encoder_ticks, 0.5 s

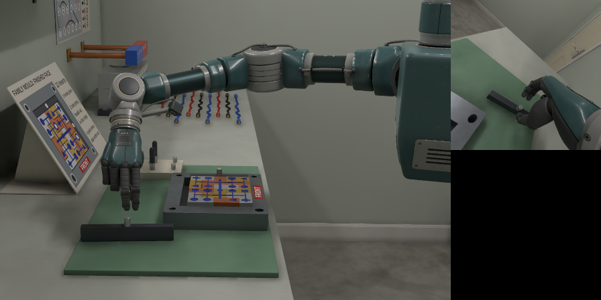R joints 87 13 -97 53 132 -70 -77, 603 74 947, -2 5 -100, -31 95 6, 37, tips 15 21 125, 23 72 125, 6 73 126, -10 40 66, -22 39 60. Torso joints 696. Base. Camera 162 1100 1382, 23 -93 -29, -97 -24 2
3041,2193,947,2653,3546,1251,1167,37,15,21,125,23,72,125,6,73,126,-10,40,66,-22,39,60,696,0,0,2048

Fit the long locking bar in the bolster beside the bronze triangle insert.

3019,2163,951,2611,3538,1257,1148,36,15,21,125,23,73,125,6,73,126,-10,40,66,-22,39,60,696,0,0,2048
